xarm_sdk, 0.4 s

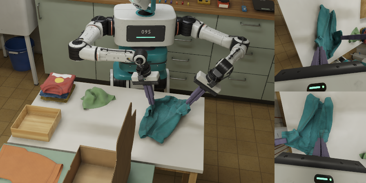R 435 13 86, 6 25 -97, -36 -90 -26, 3. L 470 195 105, -11 -49 -86, -25 -83 50, 3. Base. Camera 1839 -202 1184, -80 8 -59, 7 100 3
right.set_servo_cartesian([435.4, 13.4, 86.0, -165.2, 2.3, -21.1])
right.set_gripper_position(17)
left.set_servo_cartesian([470.1, 194.6, 105.2, 149.7, -1.8, -15.9])
left.set_gripper_position(18)
base.move(0.0, 0.0, 0.0)

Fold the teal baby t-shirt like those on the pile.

right.set_servo_cartesian([431.7, -0.8, 87.9, -164.1, 2.4, -23.1])
right.set_gripper_position(30)
left.set_servo_cartesian([469.5, 192.6, 106.2, 149.7, -0.7, -13.4])
left.set_gripper_position(35)
